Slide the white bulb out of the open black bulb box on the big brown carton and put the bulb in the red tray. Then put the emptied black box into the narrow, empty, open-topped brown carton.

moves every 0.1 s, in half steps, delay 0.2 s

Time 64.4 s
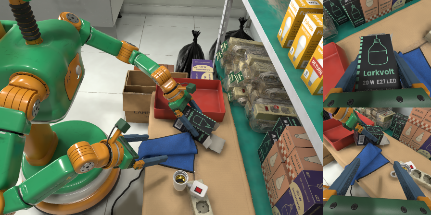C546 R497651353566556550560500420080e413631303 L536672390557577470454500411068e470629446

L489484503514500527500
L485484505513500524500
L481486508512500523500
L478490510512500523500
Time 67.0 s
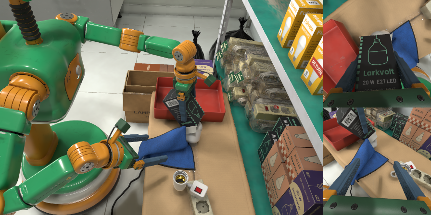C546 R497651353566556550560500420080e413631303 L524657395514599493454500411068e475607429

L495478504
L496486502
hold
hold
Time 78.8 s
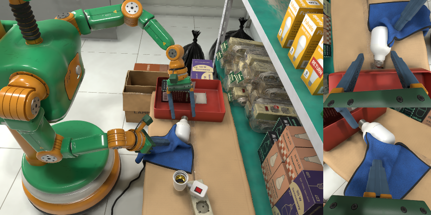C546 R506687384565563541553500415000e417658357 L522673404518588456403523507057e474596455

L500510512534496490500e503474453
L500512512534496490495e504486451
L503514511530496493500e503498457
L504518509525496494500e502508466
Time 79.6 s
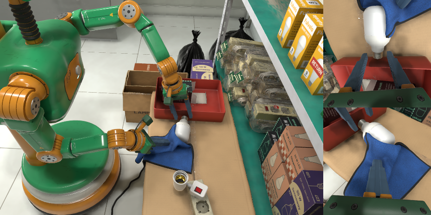C546 R506687384565563541553500415000e417658357 L523680408530595496406531513046e476595441

L506518501e502524504
L502506501
hold
hold
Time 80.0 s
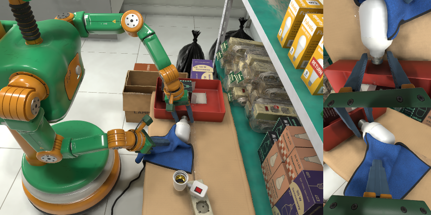C546 R507687384565563541553500415000e417658357 L525685409530595496406531512046e476600441

hold
L500500500500500500473
hold
hold
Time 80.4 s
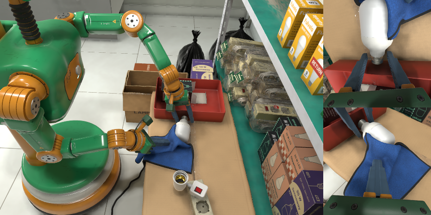C546 R507687384565563541553500415000e417658357 L525685409531595496406531512036e476600441

hold
hold
L498500499500500500493
L498500499500500500504
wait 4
L501496498501492498500
L500492496501482498500e499504497
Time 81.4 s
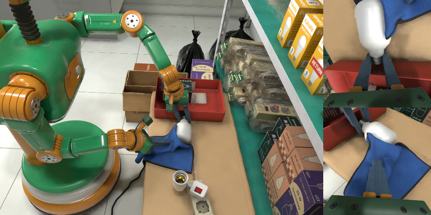C546 R507687384565563541553500415000e417658357 L525685408531595496406531512024e476600441

L500488493498474499500e500506496
L501488494498470499500e500504488
L502488492499470497500e500508488
L501488494501470498500e499512490
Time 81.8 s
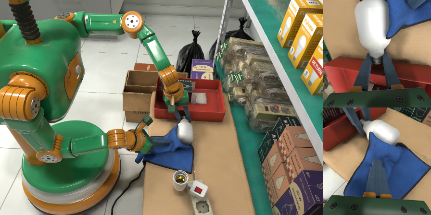C546 R506687384565563541553500415000e417658357 L525684408532595501405532498024e476601439

L502490497501472498500e499506483
L502490497499472497500e499502483
L504490498499472497500e497500482
L504488498501472498500
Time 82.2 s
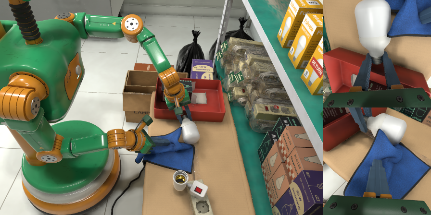C546 R507687384565563541553500415000e417658357 L525681406532594508408533478024e476602436

L504486500501472498500
L506486501499472497500
L511482502499476497500
L514478504501482498500
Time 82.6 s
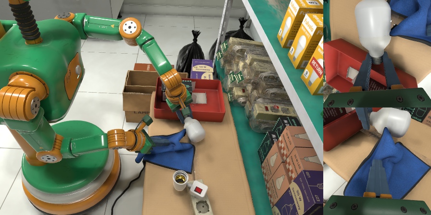C546 R507687384565563541553500415000e417658357 L526678406530594515416534459024e475603431

L515476507500486500500
L516474508498488499500
L517474506499488497500
L516478505501490498500
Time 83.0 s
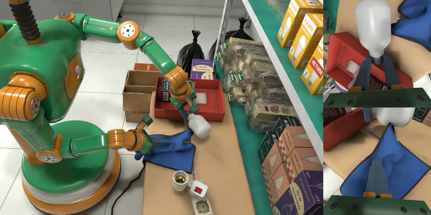C546 R507687384566563541553500415000e417658357 L529674407528594519422534448024e475603427

L509486505
hold
L500500500
hold
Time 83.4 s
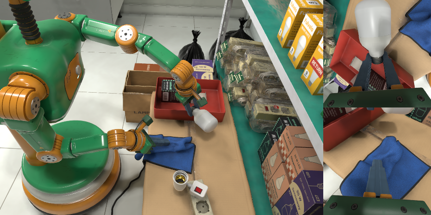C546 R507687384566563541553500415000e417658357 L532670408528594521425534444024e474604424

hold
R493484496 L496496507496492502500
R486460492499500502510 L492492514495482504500
R484444488499498502508 L488488521494476506500
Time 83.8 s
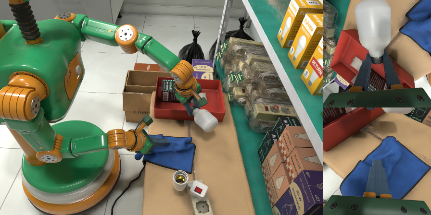C546 R506687384565563541553500415000e417658357 L532670408527594521425534443024e474604424

R482436484500496500521 L483486525493472508500
R478432478501494498500 L483488525490468508500
R477430472501492498518 L483492525489468507500
R475428468500490500500e535500465 L480496525489468507500
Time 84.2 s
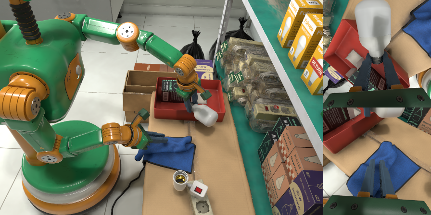C546 R503675381564564542555500416023e419658356 L529667412519596520436527428024e475602427

R476430467500490500517e543498463 L480498525489468507500
R476430467501490498500e551494465 L479502523489468507500
R475430468501490498515e557488467 L480506521487468506500
R477430468500490500500e564480464 L480506521488468504500
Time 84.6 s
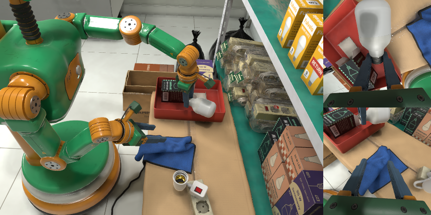C546 R498659374562563547560501420056e427658349 L526667418509599514455517412024e476600435

R481434470500490500509e558470439 L479506523488468504500
R483444474500490500500e541470429 L480514521487468506500
R486460480e524474440 L481524519487472506500
R492478490e511486467 L488542512491482504500
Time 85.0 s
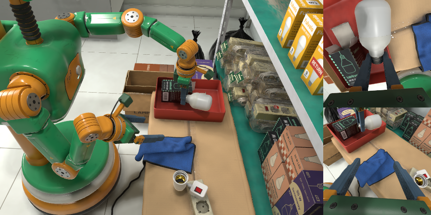C546 R493645367558563552566501425080e438652337 L522669422503600506477507403024e476599444

R495492497499498497500 L493554508495490501500
R498498499 L496548502498494499500
R500498500500500500500 L497538501
L498530499
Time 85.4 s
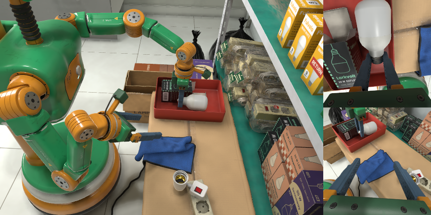C546 R492641365558562553567500426080e439651333 L520678425499600500490500401024e476605447

L500522500
R497500501 L500512500
hold
hold
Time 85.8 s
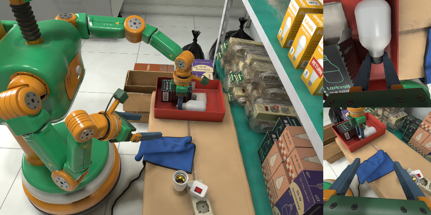C546 R492640365557563553567501426080e440650333 L520684425500600500490500400024e476608446

hold
hold
L497500501500500500520
hold
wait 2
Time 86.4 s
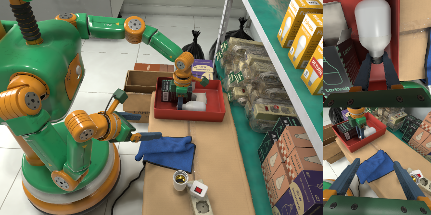C546 R492640365558563553567501426080e440650333 L520685424500600500490500400043e476608446

L500494500
L500472500
L499446502498500499504
L499430506499500495500
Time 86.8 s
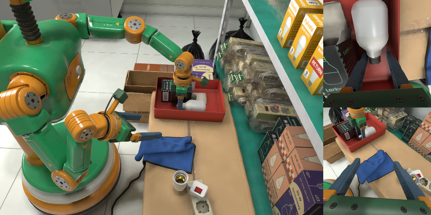C546 R492641365557563553567501426080e440650333 L520683424500600500490500400044e476607446

L497428512500500488506
L497448524499498478500
L494474534497498470506
L493490535497498466500
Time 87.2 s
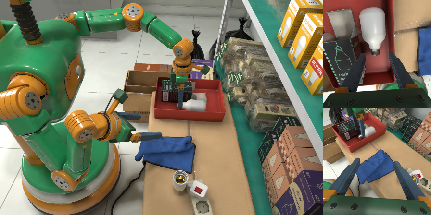C546 R492641365557562553567501426080e440650333 L520669426508600500490500400054e474595457

L493496535497498466506
L491498534497498466500
L491496534497498466506e462516559
L493496535496498467500e456530562
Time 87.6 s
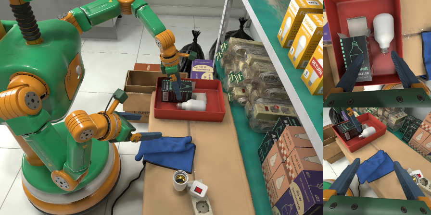C546 R492640365557562553567501426080e440650333 L519667434533594498492501400066e465591472

L494496536497498466505e456538553
L494494534499498467500
L495492532498498468503
L494496525499498474500
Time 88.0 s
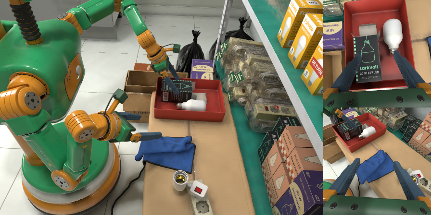C546 R492640365557563553567501426080e439650333 L517666442557582496494500400077e455598484

L496496519500498481500e471526520
hold
hold
L500498500501500498500
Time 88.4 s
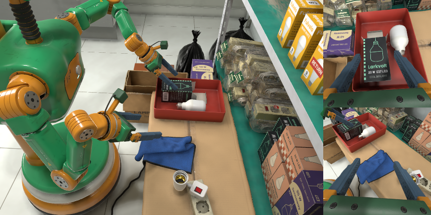C546 R492641365557563553567501426080e440651333 L516665447570571496495499400080e449603489

hold
hold
L513518501
L528536500
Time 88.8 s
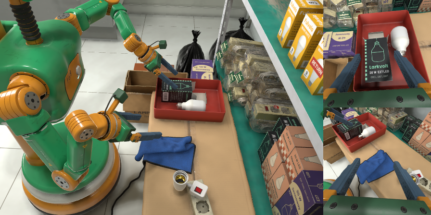C546 R492640365557563553567500426080e440651333 L516665447571571496495500400080e448603489

L533544499
L531544500
L523542500
L517538499
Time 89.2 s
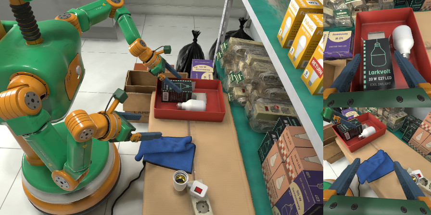C546 R492640365557563553567500426080e440651333 L522673447571571496495500400080e454607485

L510534499
L507530500
L503518499
hold
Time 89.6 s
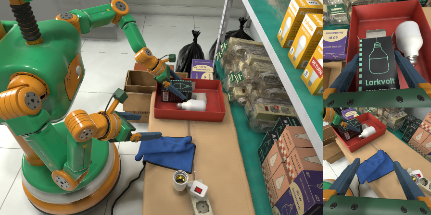C546 R492640365558563553567500426080e440651333 L526681447571571496495500400080e457611482

hold
L500498500
L500498500500500500485
hold
hold
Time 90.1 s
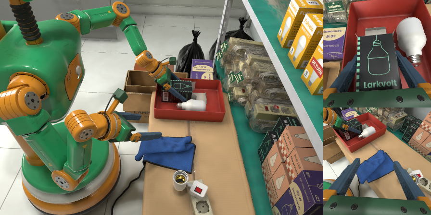C546 R492640365558563553567500426080e440651333 L526682447571571496495500400080e458611482

hold
hold
L498500499500500500497
L498500499500500500497
L500500500500500500497
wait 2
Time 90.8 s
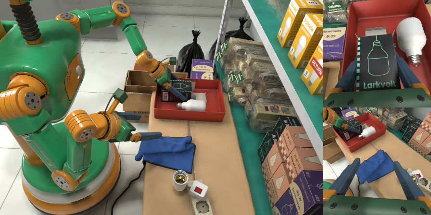C546 R492640365558563553567500426080e440651333 L526682447570571496495500400068e458611482

L500470500
L500440500
L498422499
L499416502501500498500
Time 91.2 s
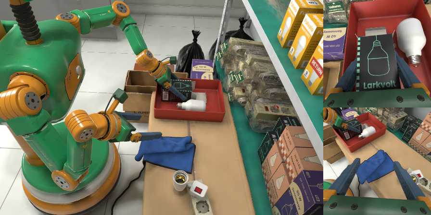C546 R492641365557563553567500426080e440651333 L526678447570571496495500400068e456608484

L493420524
L486432550501498498500
L480460576
L474488597
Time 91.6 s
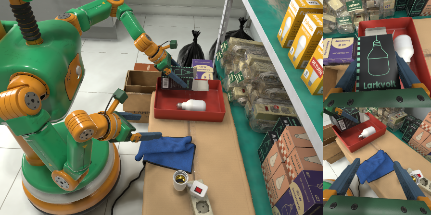C546 R492641365557563553567501426080e440651333 L525661450571571496495500400068e448602489

L469502605500498500500
L468510604
L465522600
L463536592
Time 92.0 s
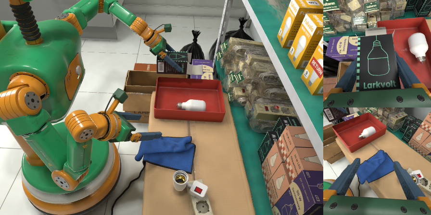C546 R492640365557563553567501426080e440651333 L519659471571570496495499400068e430605495

L460548581
L459558571
L461562565
L463560562502498501500
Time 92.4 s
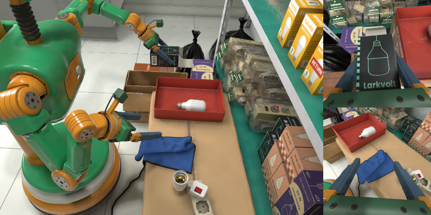C546 R492640365557563553567500426080e440651333 L512667489571570496495499400068e421607496

L469548551
L476534539
L488516523502498501500
L497506510
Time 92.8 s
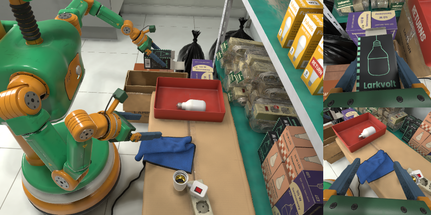C546 R492640365557563553567500426080e440651333 L504679501571570497496499400068e420608496

hold
hold
hold
R498510499e498508499 L498508499e503506499
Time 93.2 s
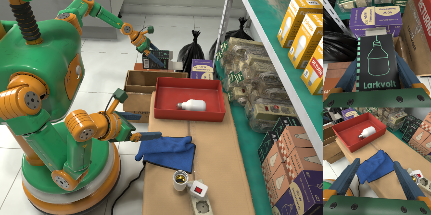C546 R492640365557563553567500426080e440651333 L504681503571570498497500400068e421608496

R498526499e498524499 L498524499e502524501
R501540498e497540501 L500540500e502540501
R501550498e492546502 L500548500e504546500
R498552499e489548503 L500550500e505544499
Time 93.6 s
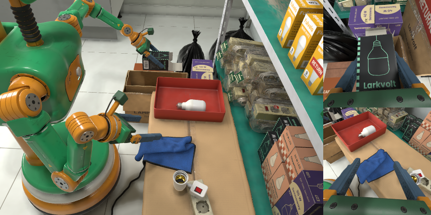C546 R492644365558563553567500426080e439656333 L503685503571571498497500400068e421613496

R498544499e497544501 L499544502e503542499
R498538499e503540499 L500538500e500540500
R498532499e511534497 L498530499e496538500
R498516499e514522497 L498514499e493524500
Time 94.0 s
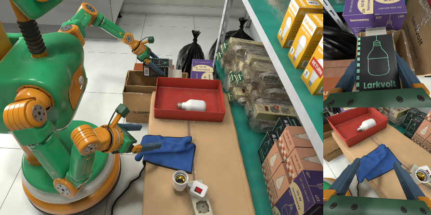C546 R492655365558563553567500426080e438665333 L504695503571570498497500400068e422622496

hold
hold
hold
hold
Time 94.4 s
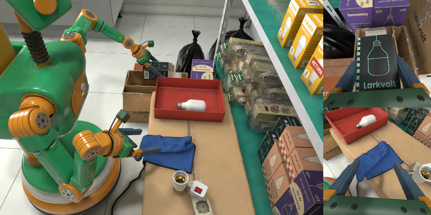C546 R492658365558563553567500426080e440668332 L503698503571571498497500400068e421626496

hold
hold
Le506494501
hold
Re498500499 Le511488502
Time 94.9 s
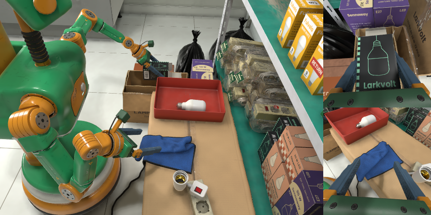C546 R492658365558563553567500426080e439668333 L504698503571570497497500400068e421625496

hold
hold
Re501500498 L502498501501500498500e507492500
Le508492502
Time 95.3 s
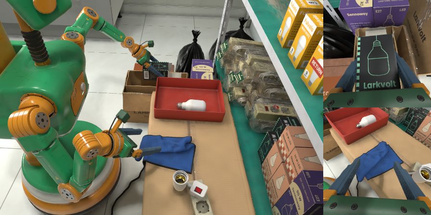C546 R492658365558563553567500426080e439668332 L503699503571571497497500400068e423623496

L498500499
hold
Re500502500 Le507492500
hold
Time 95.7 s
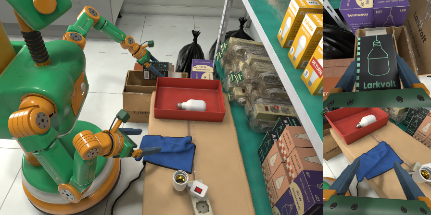C546 R492658365557563553567500426080e439668332 L504698503571570498497500400068e424622496

hold
hold
Re500500500 Le507494500
hold
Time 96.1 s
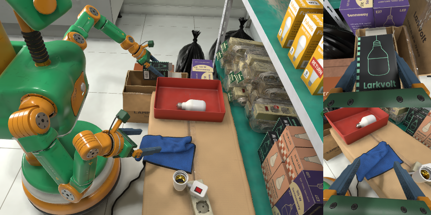C546 R492658365558563553567500426080e439668332 L504698503571570498497500400068e424621496

hold
hold
Le510492499
Re502500501 L500508500502502501500e513498498
